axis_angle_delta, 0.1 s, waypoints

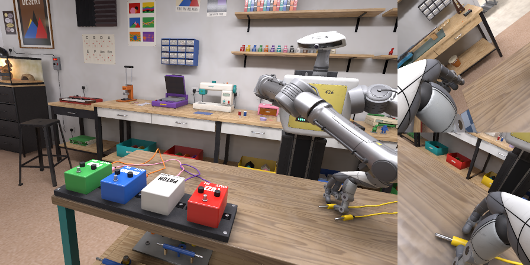R 574 22 6, 11 -29 -95, -94 -35 0, 11, tips 16 31 122, 18 70 124, 7 47 80, -11 44 71. L 559 378 286, 0 0 -100, -100 0 0, 104, tips 9 10 133, 25 -112 135, 6 -113 135, -11 -113 131. Base. Camera 1285 -189 382, -92 -30 -26, -32 95 5

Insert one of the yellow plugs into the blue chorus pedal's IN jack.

right position: 0.0 0.0 0.0; gripper: 0.5; thumb: 0.1 0.5 0.0; index: 0.1 -0.4 0.0; middle: 0.0 0.0 0.0; ring: 0.0 0.0 -0.1
left position: 0.0 0.0 0.0; rotation: 0.75 -0.66 0.06 0.1
base: 0.0 0.0 0.0
